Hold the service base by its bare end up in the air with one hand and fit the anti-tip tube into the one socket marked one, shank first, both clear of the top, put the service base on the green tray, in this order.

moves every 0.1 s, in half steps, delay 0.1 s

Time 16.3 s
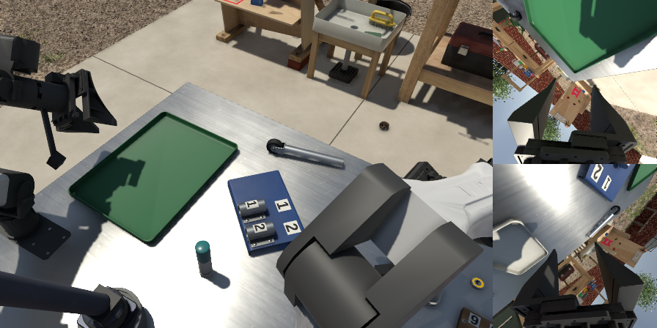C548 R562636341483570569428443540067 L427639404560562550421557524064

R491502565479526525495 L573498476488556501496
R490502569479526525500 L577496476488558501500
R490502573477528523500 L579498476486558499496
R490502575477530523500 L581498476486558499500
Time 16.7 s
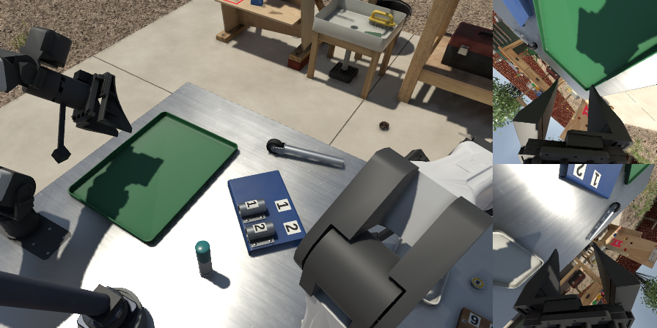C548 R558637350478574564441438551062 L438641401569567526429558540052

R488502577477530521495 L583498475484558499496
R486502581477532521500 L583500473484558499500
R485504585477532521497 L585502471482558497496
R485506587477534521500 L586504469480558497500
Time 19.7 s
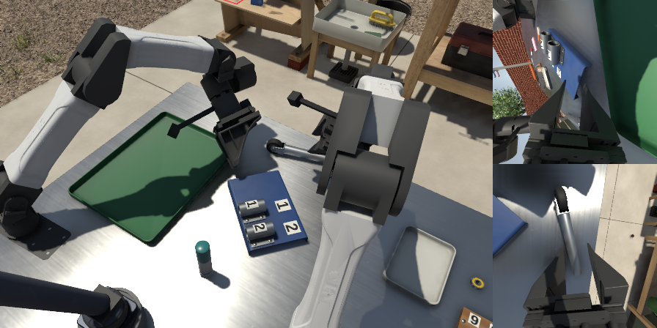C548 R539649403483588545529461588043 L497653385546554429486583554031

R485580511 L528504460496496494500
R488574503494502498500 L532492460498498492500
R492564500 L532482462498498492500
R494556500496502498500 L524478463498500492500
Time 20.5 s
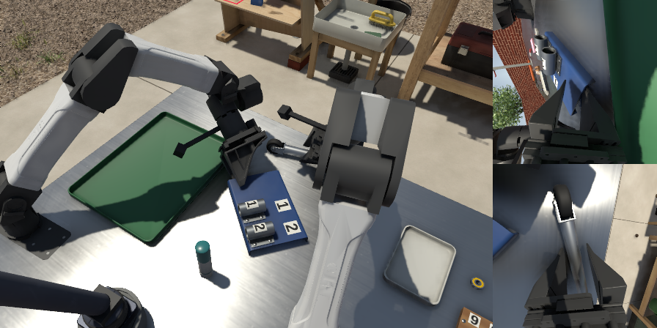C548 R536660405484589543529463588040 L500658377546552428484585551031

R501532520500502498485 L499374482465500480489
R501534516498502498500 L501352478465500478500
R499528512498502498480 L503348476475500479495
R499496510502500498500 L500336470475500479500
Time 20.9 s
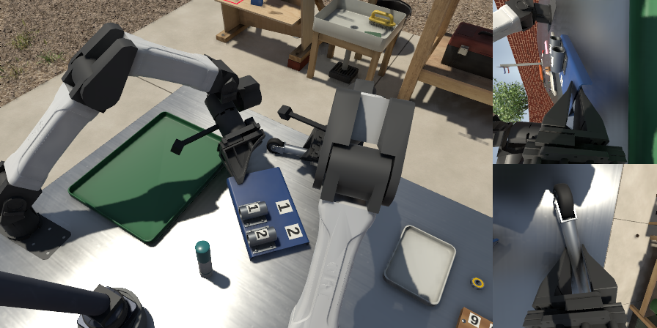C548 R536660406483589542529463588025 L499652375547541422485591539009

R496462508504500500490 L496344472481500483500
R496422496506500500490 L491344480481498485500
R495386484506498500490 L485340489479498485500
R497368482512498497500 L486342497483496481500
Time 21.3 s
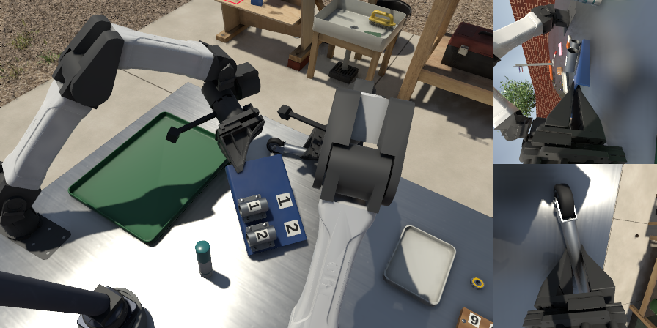C548 R536660406483589543529463588022 L499640372548534419490594534004

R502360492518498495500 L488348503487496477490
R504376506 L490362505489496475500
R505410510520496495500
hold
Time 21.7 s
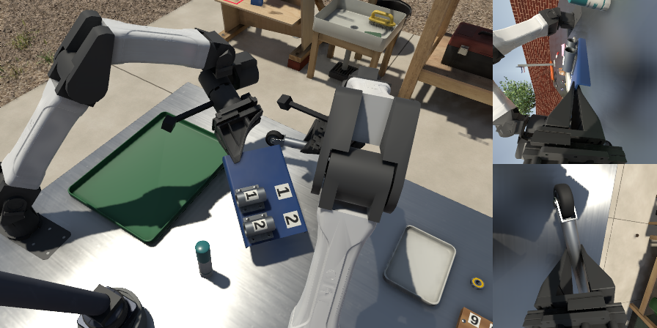C548 R536648402484589543529463588022 L498632373549534420489594533003

hold
hold
hold
hold
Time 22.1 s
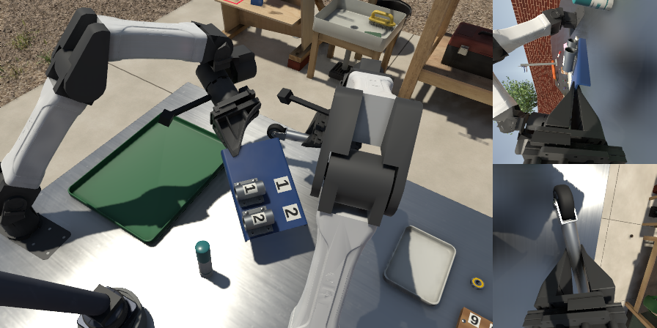C548 R536646402484588544528461588022 L497630374549534420490593534003

R494432496514490503500 L486412501487490483500
R485400483518482507500 L467414512489482487500
R470372462523474513500 L437416525489470491500
R455348444527468517500 L414418535488460499500
R432344430531462516500 L408420539488454501500
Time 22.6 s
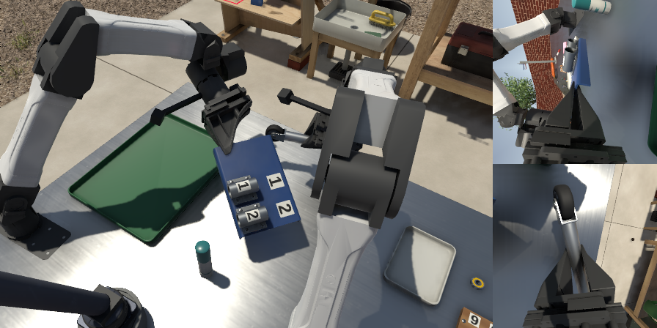C548 R535642399480588543524462589022 L492630376553535423487593534003

R409362415529458516500 L414424539486454501500
R387390404525454517500 L428428534486458499500
R372420397519450517500 L442432529484462499500
R358438402515446517500 L453434529484466497500
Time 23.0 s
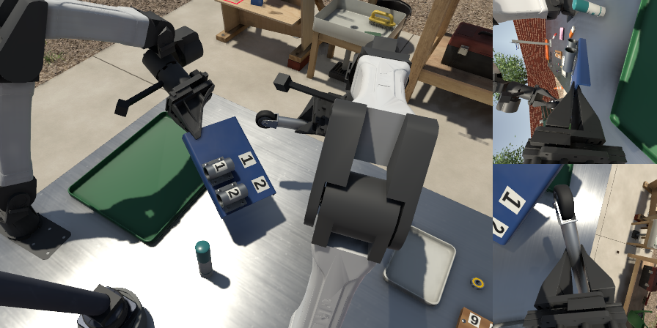C548 R526624390470581551513451586022 L478627383566540436473592530003

R353442406517444517500 L462434530484468497500
R353444408519442517500 L468432530486468495500
R355444410521442517500 L471430528486470493500
R359448416521442517500 L475432525488472493500
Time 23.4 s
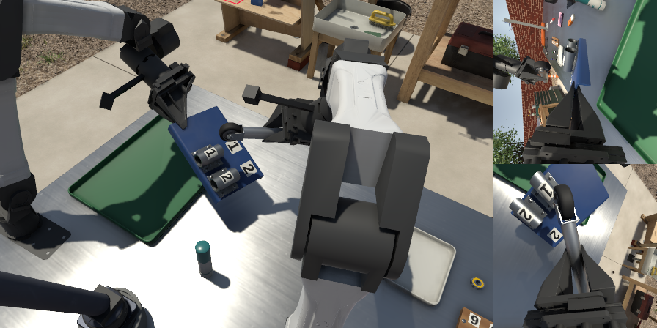C548 R507619378455577545495448585022 L471625389572543446464590523003

R364454421521442519500 L479432523487474491500
R370458429521442519500 L485432521487476491500
R374462437523442519500 L487434519487478491500
R379462450527442519500 L489434517489480491500
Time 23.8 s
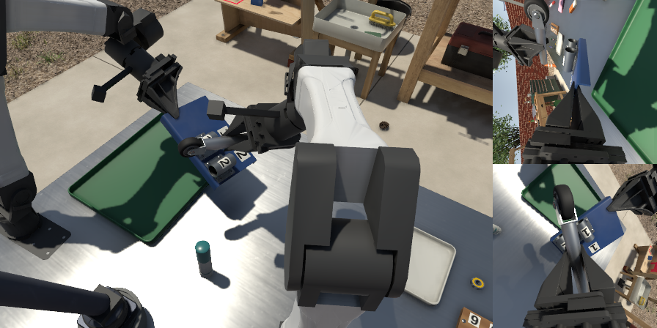C548 R489616369441572537477442578022 L467623394577545455458589518003

R382460462529440520500 L491432515489480489500
R382464472529440522500 L493430514491480488500
R385472482527442525500 L497428514491482486500
R392480494525446525500 L499424512493484486500
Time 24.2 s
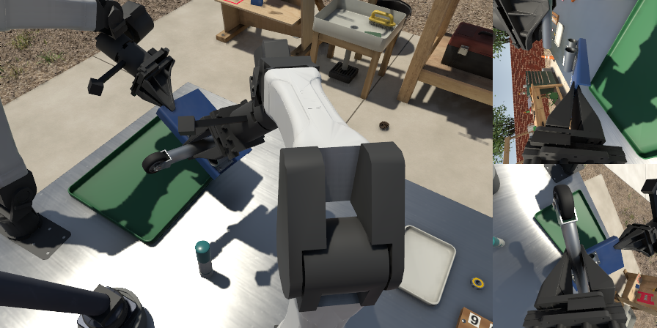C548 R474614362430567525462435565022 L465622398579547461454588513003

R400486499523450523500 L501424510493484486500
R416484501521456523500 L500424508
R430482504517464521500 L502422506497490482500
R448480505 L504424502
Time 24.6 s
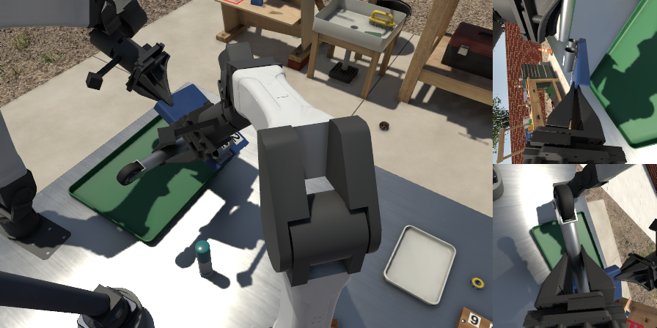C548 R461616361422562513453429553022 L464620400580549466450586508003

R462480506511482515500 L506426500501496478500
hold
R480476505507490512500
hold
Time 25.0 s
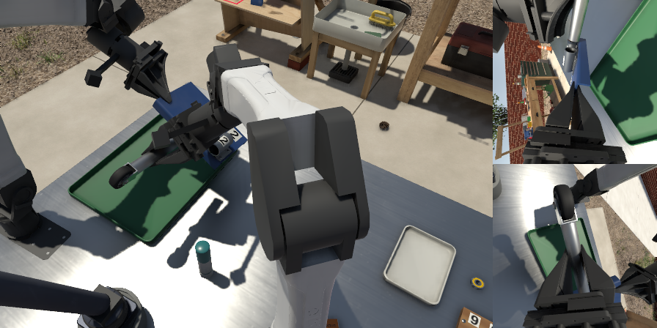C548 R457617361420560510451427549022 L464619401580550467450586506003

hold
hold
hold
R494472494495488516500
R502466492487484521500
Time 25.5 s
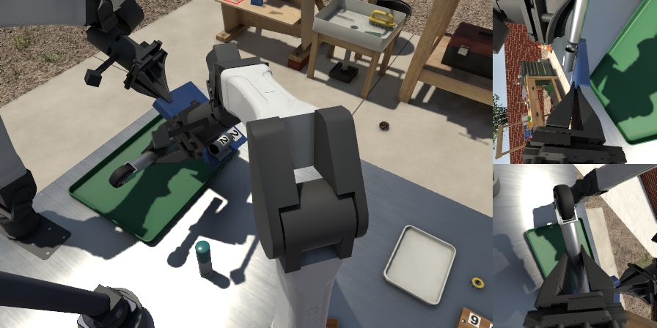C548 R457617361420560510451427548022 L464619401581550467450586506003

R510466499481484521500
R516468505481488521500
R519474513
R513478513491496515500
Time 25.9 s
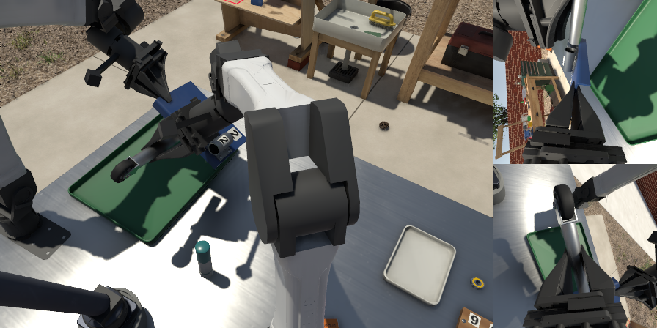C548 R458616363417556503452428550022 L464619401581550467450586506003

R505478510
hold
R496476502499496510500
hold
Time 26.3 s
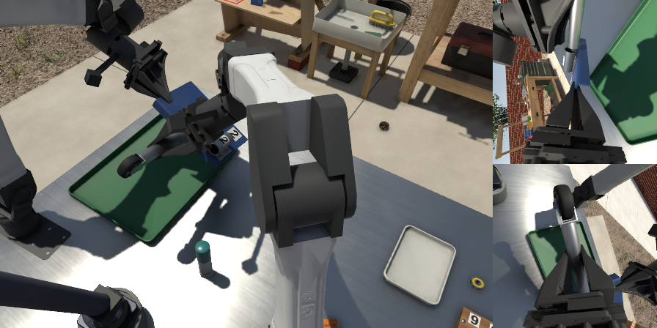C548 R460616364417556502453428552022 L464619401581550468450586506003

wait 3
R498482502501498510500
R502486502
R506494502
R508500504499500510500
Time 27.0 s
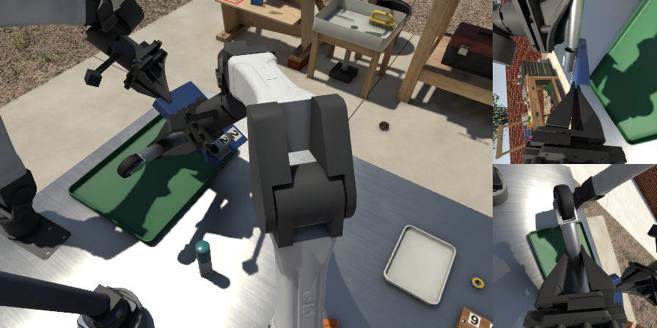C548 R460616364417556501453429552022 L464619401581550468450586506003

R510500507
R509496512
R507494516500498508500
R507492520502500506500
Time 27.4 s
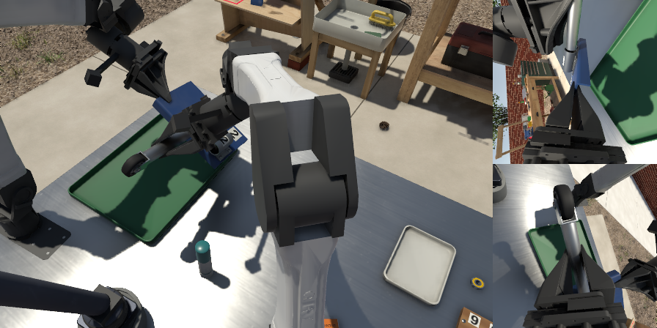C548 R462616365417556503453428552022 L464619401581550468450586506003

R507488520506502502500
R509482520512504499500 L510432495501500478500
R509480516516504497500
R511478513518506497500
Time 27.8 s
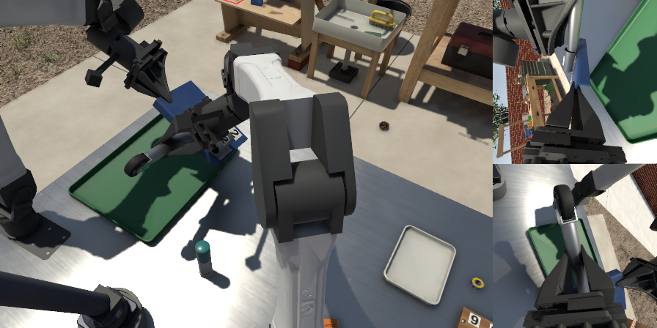C548 R463617366417556502453429552022 L464619401581550468449586507003

R511478513520506495500 L508430492
R511480513
R513484521520504497500 L507430490
R514490529
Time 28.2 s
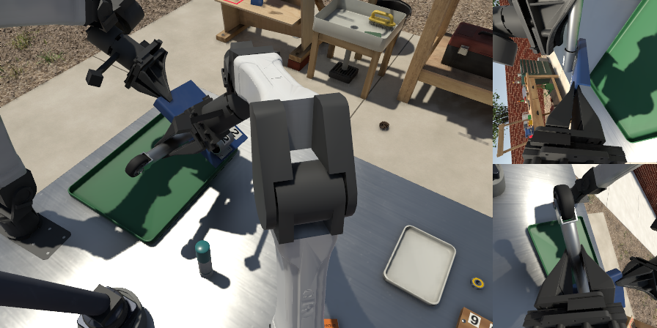C548 R463617366418558504452429551022 L464619402581550469449586507003

R512494537
R512496543
R512496545516504499500
hold
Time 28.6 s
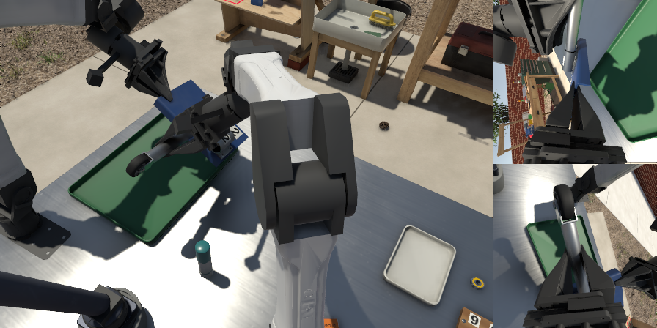C548 R463618367419558505452428550022 L464619402581550469449586507003

hold
hold
R512494527 L505430484
R514498533510500499500 L505430482497504476500
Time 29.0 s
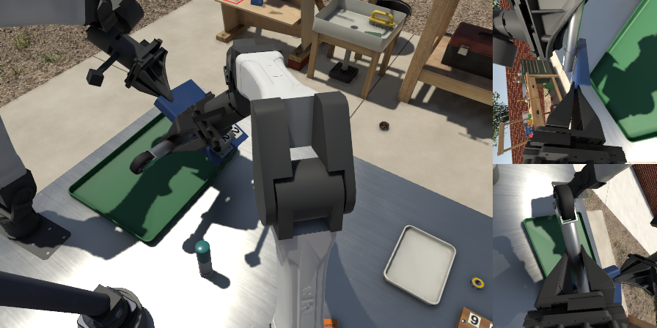C548 R464618369419558507452427549022 L464619402581550470449586507003

R520500541 L505428480495504476500
R524502545508500502500 L505428476
R524502543508500502500 L505428474491506476500
R524500541 L504428472
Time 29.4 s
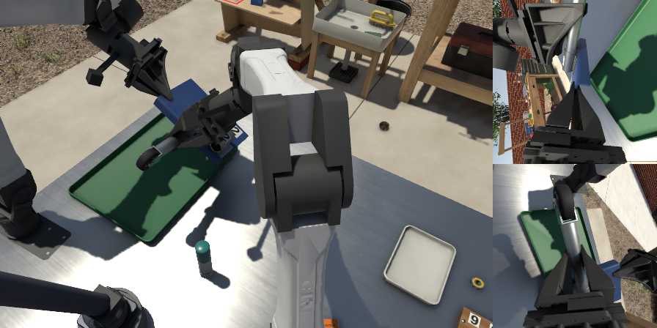C548 R466620373420559508451427547022 L464619402581550470450586507003

R522500539506500504500 L502428470489506477500
R524498541506500504500 L502426468487506477500
R527500547510502503500 L502420458483508477500
R531502552512504501500 L501416450477510475500
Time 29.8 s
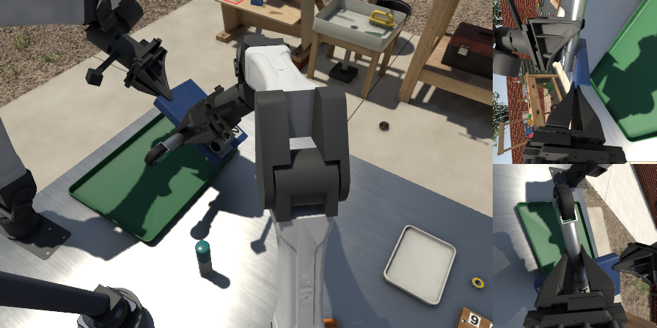C548 R468621377420559509450426546022 L464619402581550469449586507003

R533504556514506499500 L499412442473510475500
R537508562518510497500 L499408438469510476500
R533506560516510497500 L499410440471510476500
R529502551514510499500 L501414446475510475500
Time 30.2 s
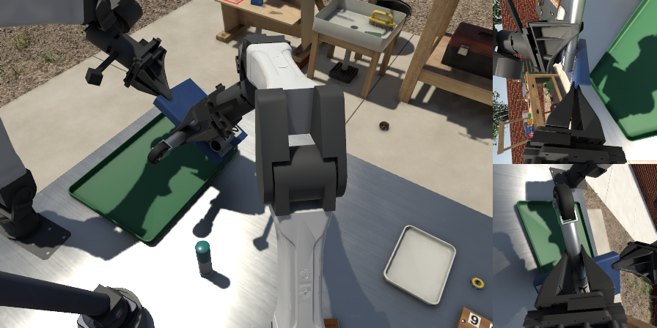C548 R469621378419559507450426545022 L464619402581550469449586506003

R518494535508506504500 L504422464485508475500
R507486520502504508500 L505430480495506476500
R505486516 L505432484497504476500
R507486516
R507486516502504508500
hold
R507486516500504508510
R509486512500502508506 L507428480495506474500
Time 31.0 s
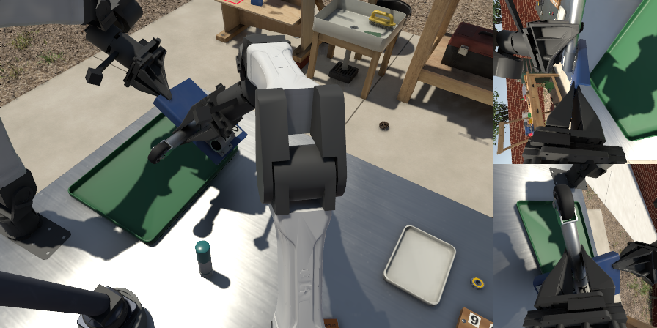C548 R469621378419558507450426545022 L464619402581550470449586506003

R510488507498500506517 L509424477
R518486495496496504500 L509416477496508470500
R529480482492492502500 L509412477496508466500
R553470475494492502500 L505410478494512462500
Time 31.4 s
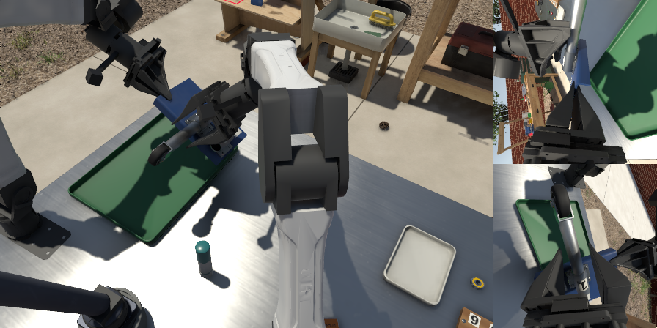C548 R471620378419558508451425545048 L464619402581551470449586507003

R577464472496494502500 L501410476492514456500
R588472455502496502500 L491416476489516449500
R588484433506496504500 L481422479489516441500
R581496403506496502500 L467432484489514437500
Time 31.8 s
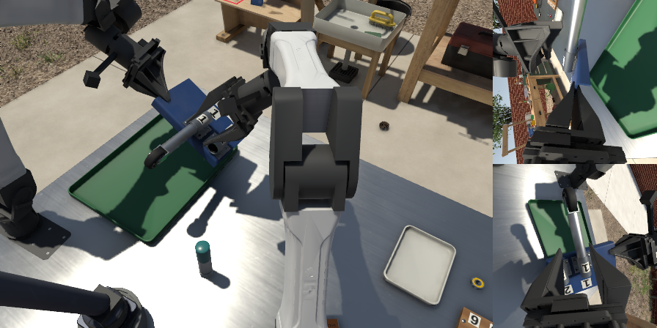C548 R481616376419559507450426546048 L462619402581550470451586511003

R571500376 L459446486488510435500
R559492375506496502500 L457462486487506437500
R550488389506496502500 L461472488487502441500
R541490410 L471472492487498443500
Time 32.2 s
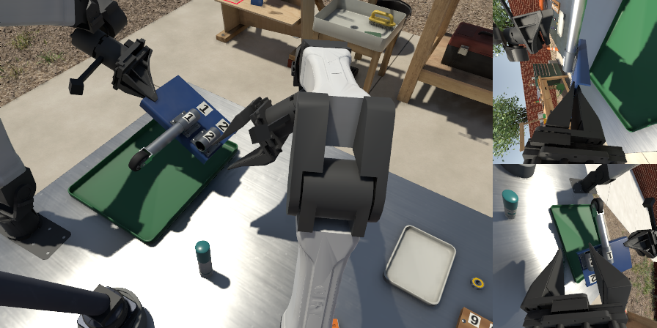C548 R492618361420559506450427547048 L455622404585543470460590517003

R532494428502498500500 L484466495487496445500
R523498447 L496456494483496447500
R518498463 L506446494479496451500
L514436495477496453500
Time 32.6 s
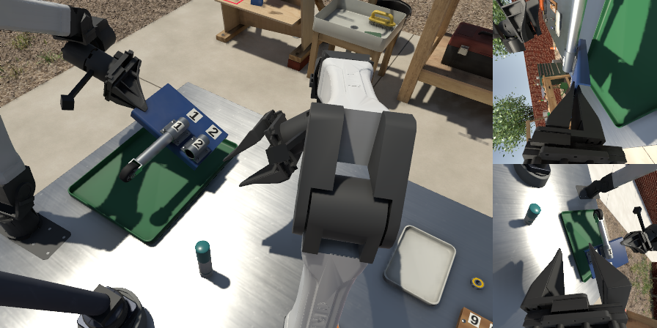C548 R496618352419559507450427547048 L449629405587540471465591520003

R507496484502500498500
hold
R503498486 L519420489
hold
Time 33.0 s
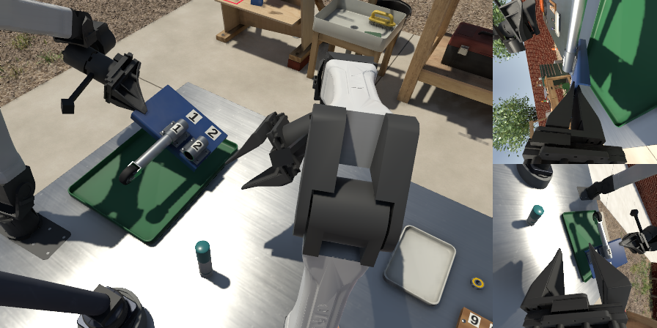C548 R497618351419559506450427546048 L449630405587539471467592523003

hold
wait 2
L518442493474494461500
L516464497478494463500
L514486497478494467500
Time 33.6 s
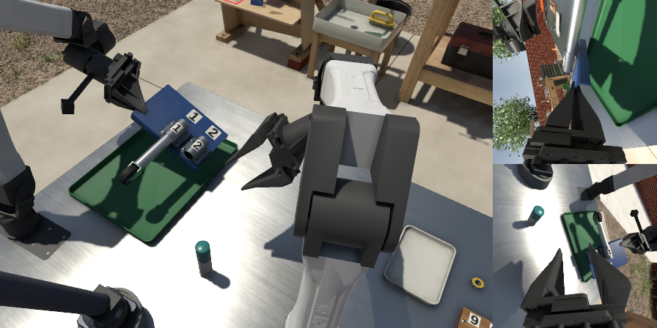C548 R497618351419559506450427546048 L449630405587539471467592523003

L510504499478492471500
L510510499481492477500
L508510500483494483500
L502518504490494493500
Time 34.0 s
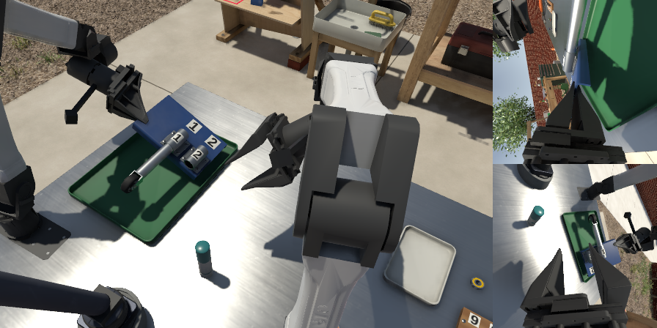C548 R497618351419559506450427546048 L448638405587539470466592521003

L494532506496496502510
L486548509501496510505
L481570513507498520508
L481582511510498528500
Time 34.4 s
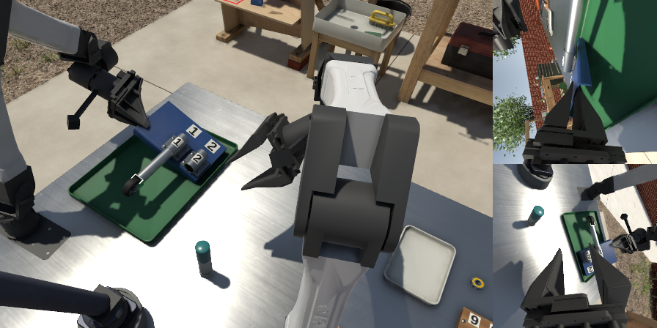C548 R497618351419559506450427546048 L447643406587541471464591521006

L484582509510498530513
L490570503508498528500
L494558498503498522507
L498546494501498516500
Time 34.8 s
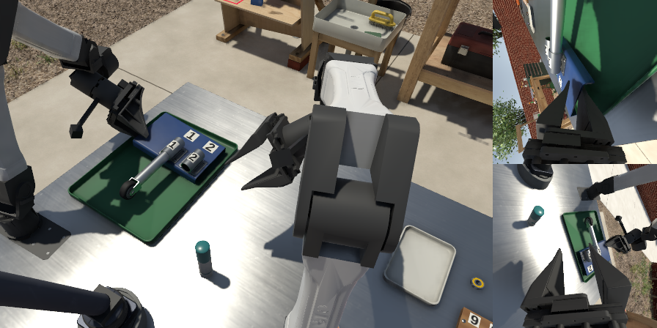C548 R497618351419559506450427546048 L444653408581553474453584527026

L499536490497500512500
L501526490
hold
hold
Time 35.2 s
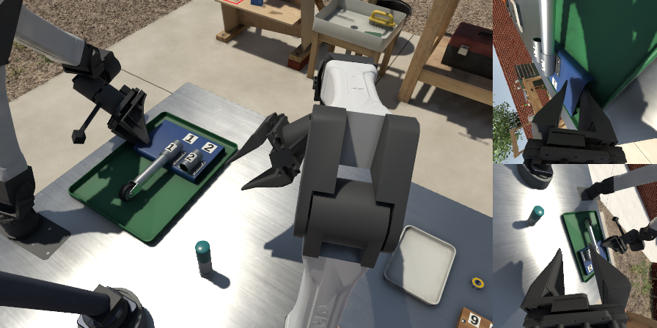C548 R497618351419559506450427546048 L444658408577558476448581529026

L505504490
L503502490
L495498490494502498500
L486490493496506498503
L474474493
L462456494
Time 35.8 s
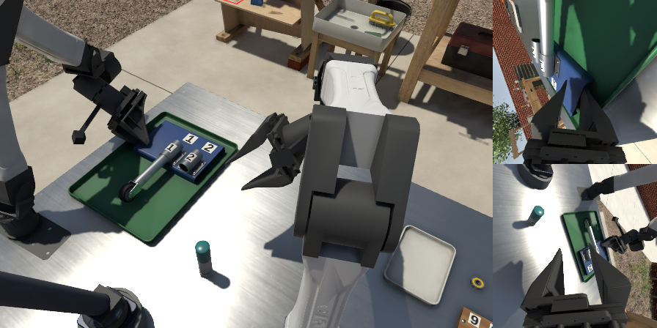C548 R497618351419559506450427546048 L443658407577559475448580529029

L450432499498506498500
L444412501498504500516
L442394503500504502500
L444390503504504502530
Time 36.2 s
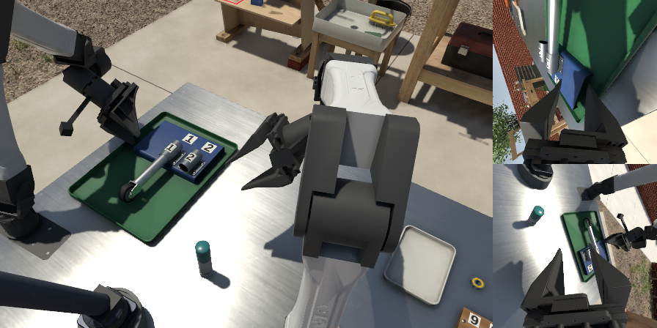C548 R497618351419559506450427546048 L437652409577558473448581528045

L454404508508504502500
L465430512510502503500
L476456507
L484476505506502504500
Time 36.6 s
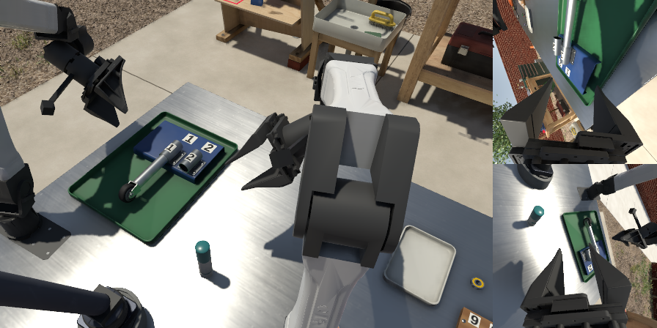C548 R497618351419559506450427547048 L432640412578558476449581530075

hold
hold
hold
hold
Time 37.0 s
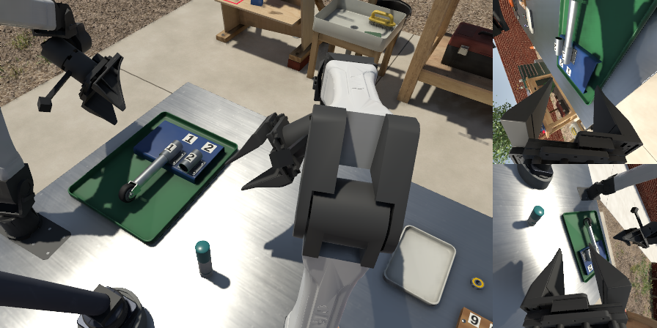C548 R497618351419559506450427547048 L431639411577558475449580530075

hold
hold
hold
hold
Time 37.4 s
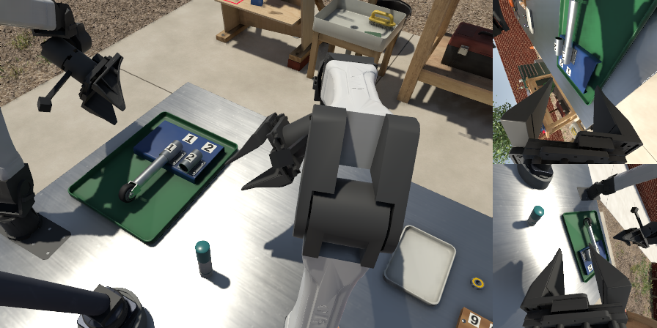C548 R497618351419559506450427547048 L431639411577558475449580530075

hold
hold
hold
hold
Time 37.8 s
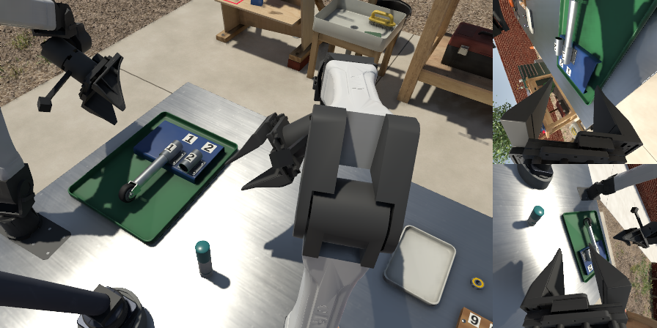C548 R497618351419559506450427547048 L431639411577558475449580530075

done
